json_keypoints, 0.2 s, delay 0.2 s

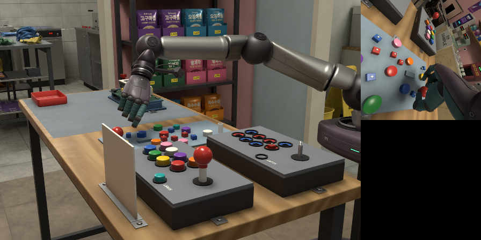R 750 -129 38, 33 -10 -94, 28 96 -1, 20, tips 16 22 107, 17 71 107, 6 43 74, -10 41 66, -21 39 59. Camera 1038 922 363, -36 -89 -28, -92 38 -1
{"arm": {"points": [711.0, -117.3, 150.3, 744.5, -148.8, 37.7, 755.6, -110.0, 37.4], "thumb": [16.4, 22.0, 106.9], "index": [16.8, 71.3, 107.2], "middle": [6.5, 43.4, 74.1], "ring": [-9.5, 40.5, 65.9], "little": [-21.5, 39.3, 59.3]}}

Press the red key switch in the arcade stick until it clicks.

{"arm": {"points": [722.7, -135.7, 129.9, 758.8, -169.0, 18.6, 771.2, -130.8, 18.5], "thumb": [16.3, 22.1, 107.4], "middle": [6.5, 43.4, 73.9], "ring": [-9.5, 40.6, 65.2], "little": [-21.2, 39.3, 58.9]}}
